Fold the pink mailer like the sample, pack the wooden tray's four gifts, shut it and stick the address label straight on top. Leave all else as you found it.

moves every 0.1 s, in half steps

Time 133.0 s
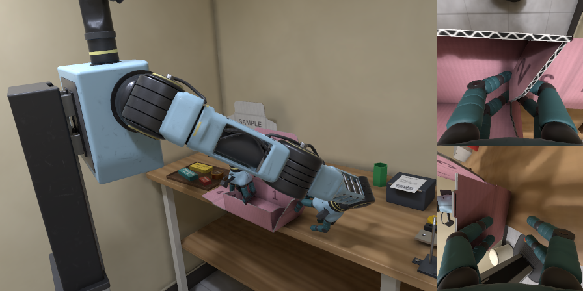C518 R554637486461563567559573466054t518465631i519535631m481535631r481464632e526564405 L508648539510599509432500573000t517509629i519496630m481498629r481512630e435563556

hold
hold
L492520499
R496496501 L492522499
R487486506498502498500 L492526499
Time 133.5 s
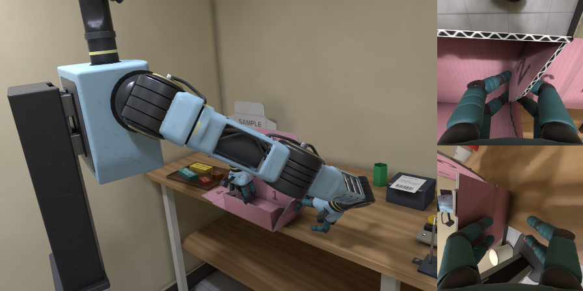C518 R554637486461563567559573466054t518465631i519535631m481535631r481464632e527564405 L508648540510599509432500573000t517509629i519496629m481498629r481512630e435563556

R478476511495506495500 L492528497
R471466518493508493500
R469462522491508493500
R470460526491506493500t501499501
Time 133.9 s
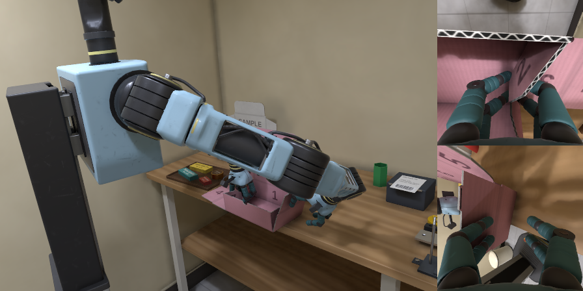C518 R551633488466567566560570461053t518466631i519535631m481535631r481464632e529560398 L508648539510599509432500573000t517509629i519496629m481498629r481512630e436563555

R470460528489506490500
R470464530487504488500
R469468534485504488500t500498500
R467478538485504488500
